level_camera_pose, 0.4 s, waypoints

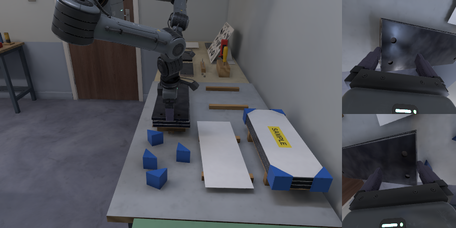R 0 436 881, 1 95 32, -6 32 -94, 94. L 18 436 1199, -2 94 -33, -5 -33 -94, 94. Base. Camera 554, 0 46 89, 100 0 0
R500609470501595532494532406094 L504609550498594467495467406094 B500500500

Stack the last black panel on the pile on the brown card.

R500609468501593538497538407094 L504608552499592462496462408094
